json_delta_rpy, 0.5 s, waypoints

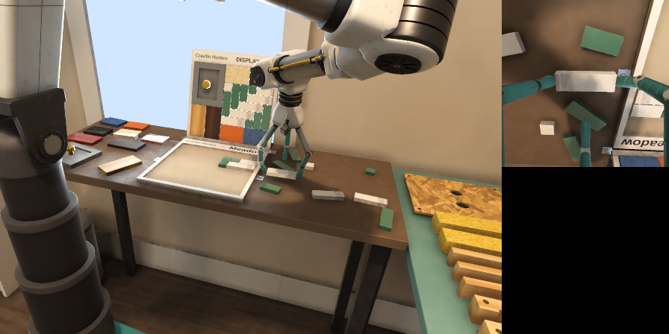R 486 -343 40, 16 3 -99, 35 93 8, 87, tips 0 -53 200, 45 28 199, -39 22 199. Base. Camera -345 -524 477, 84 28 -47, 34 -94 5

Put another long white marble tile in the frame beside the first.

{"arm": {"position": {"x": -10.5, "y": 95.9, "z": 5.2}, "rotation": {"roll": -0.1, "pitch": 0.1, "yaw": -2.0}, "grip": 0.42, "thumb": {"thumb_x": 0.0, "thumb_y": 4.5, "thumb_z": -0.2}, "index": {"index_x": -5.0, "index_y": -7.0, "index_z": 0.0}, "middle": {"middle_x": -0.4, "middle_y": 0.3, "middle_z": 0.0}}}
